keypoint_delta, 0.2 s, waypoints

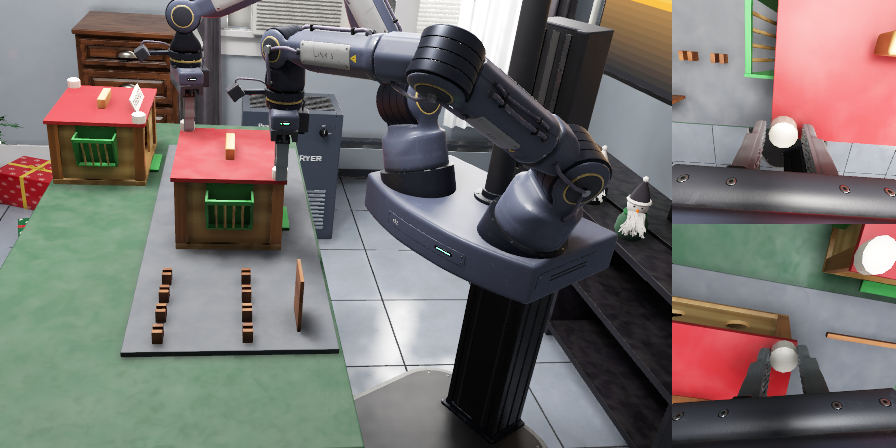R -275 483 1368, 0 100 0, -38 0 93, 28. L -62 483 1151, 0 100 0, -12 0 99, 38. Base. Camera 660, 4 45 89, 100 -8 0

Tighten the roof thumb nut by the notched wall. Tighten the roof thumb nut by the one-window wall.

R500500499504501491497501510 L499500499502501501503501502 B500499500
